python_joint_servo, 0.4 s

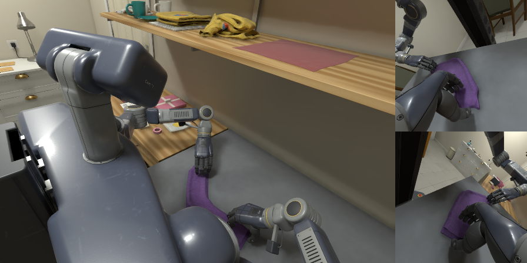R joints 65 81 -100 108 117 -65 -71, 340 -142 830, -2 8 -100, -24 97 8, 52, tips 15 13 124, 21 80 126, 4 80 125, -13 81 122, -27 83 109. L joints 44 76 -86 74 116 -99 -100, 429 177 831, -6 -6 -100, 68 73 -8, 52, tips 15 -13 125, 21 -80 125, 4 -81 125, -13 -81 122, -28 -83 109. Torso joints 481. Base. Camera -33 -331 1495, 54 62 -57, 77 -64 4
right.servo_j([1.141, 1.413, -1.749, 1.893, 2.050, -1.134, -1.234])
right.gripper.move(0.052)
right.move_thumb(0.015, 0.013, 0.124)
right.move_index(0.021, 0.080, 0.126)
right.move_middle(0.004, 0.080, 0.125)
right.move_ring(-0.013, 0.081, 0.122)
right.move_little(-0.027, 0.083, 0.109)
left.servo_j([0.771, 1.319, -1.502, 1.295, 2.022, -1.720, -1.750])
left.gripper.move(0.052)
left.move_thumb(0.015, -0.013, 0.125)
left.move_index(0.021, -0.080, 0.125)
left.move_middle(0.004, -0.081, 0.125)
left.move_ring(-0.013, -0.081, 0.122)
left.move_little(-0.028, -0.083, 0.109)
torso.move(0.481)
base.move(0.000, 0.000, 0.000)

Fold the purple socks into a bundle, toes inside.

right.servo_j([1.135, 1.388, -1.793, 1.874, 2.019, -1.106, -1.257])
right.move_index(0.021, 0.080, 0.125)
right.move_middle(0.004, 0.081, 0.126)
right.move_ring(-0.013, 0.080, 0.122)
right.move_little(-0.028, 0.082, 0.109)
left.servo_j([0.767, 1.290, -1.524, 1.274, 1.997, -1.702, -1.781])
left.move_thumb(0.015, -0.013, 0.124)
left.move_middle(0.004, -0.080, 0.125)
left.move_ring(-0.013, -0.081, 0.121)
torso.move(0.480)
